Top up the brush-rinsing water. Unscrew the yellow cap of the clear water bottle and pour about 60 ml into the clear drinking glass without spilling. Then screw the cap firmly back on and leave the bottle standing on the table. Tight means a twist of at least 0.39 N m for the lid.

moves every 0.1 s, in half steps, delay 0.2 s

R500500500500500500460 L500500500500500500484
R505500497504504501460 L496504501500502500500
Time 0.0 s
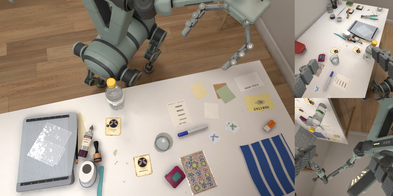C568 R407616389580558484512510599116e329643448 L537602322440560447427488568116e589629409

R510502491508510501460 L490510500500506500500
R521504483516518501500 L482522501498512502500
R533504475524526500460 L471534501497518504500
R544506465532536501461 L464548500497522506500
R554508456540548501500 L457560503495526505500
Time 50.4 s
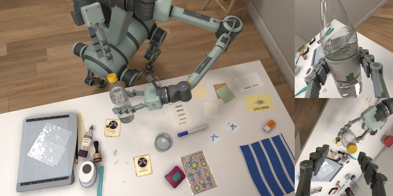C568 R469637343521584451552448432070e382594414 L480676315405531494506538592059e588656388

R487486530 L499504508530500513500e499506496
R493494515 L499512508528500513500e497502493
L497516508527500511500e497502493
L497518506525500510500
L499520504519500507500
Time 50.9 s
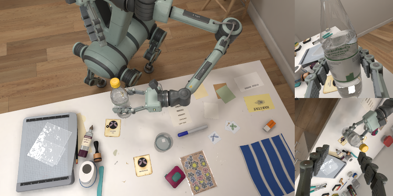C568 R464631354521585451552448432070e376591422 L479677317402519501503512599059e588656386

L499520504512500504500
L499514504506500501500
L500510502502500500500
L500506500
hold
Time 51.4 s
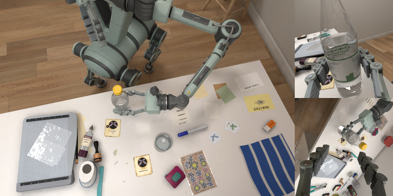C568 R464632354521585451552448432070e376591422 L479683318401513503503496600059e587657385

hold
L500500500
hold
hold
hold
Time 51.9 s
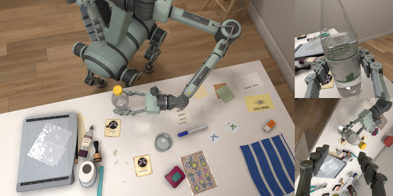C568 R464632354521585451552448432070e376591422 L479683318401513503503496600059e587657385

L500498500
hold
hold
hold
L500500500500500500515
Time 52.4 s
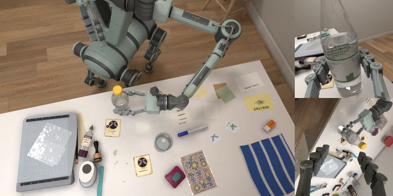C568 R464632354521585451552448432070e376591422 L479683318401513503503496600059e587657385

hold
hold
hold
hold
hold
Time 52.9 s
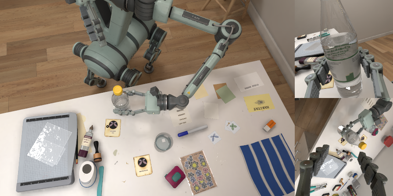C568 R464632354521585451552448432070e376591422 L479683318401513503503496600059e587657385

hold
hold
L502500500500500500526
L510500500
L523500498
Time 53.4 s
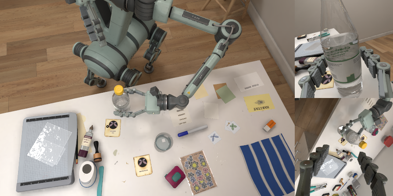C568 R464632354521585451552448432070e376591422 L479683318401513503503496600074e587657385

L539496498
L555490499
L571482498
L578472497
L573468498
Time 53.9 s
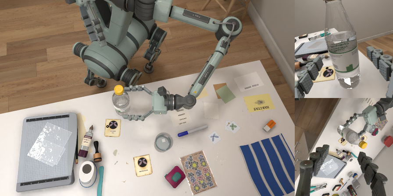C568 R464632354521585451552448432070e376591422 L487682318401513503502496600100e589657389

L563470498
L547476498
L529484499
L512492500
hold
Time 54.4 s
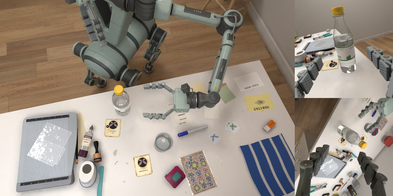C568 R464632354521585451552448432070e376591422 L506674318401513503502496600100e591656397

hold
hold
hold
L500500500
hold
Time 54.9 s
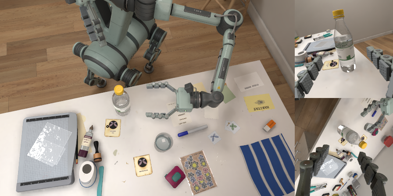C568 R464632354521585451552448432070e376591422 L507674318401513503503496600100e591656397

hold
hold
hold
hold
hold
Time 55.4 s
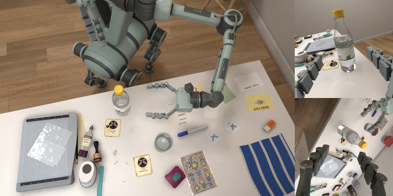C568 R464632354521585451552448432070e376591422 L507674318401513503503496600100e591656397

hold
hold
hold
hold
hold
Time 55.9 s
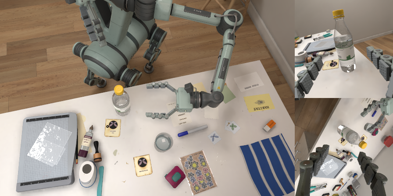C568 R464632354521585451552448432070e376591422 L507673318401513503503496600100e591656397

done
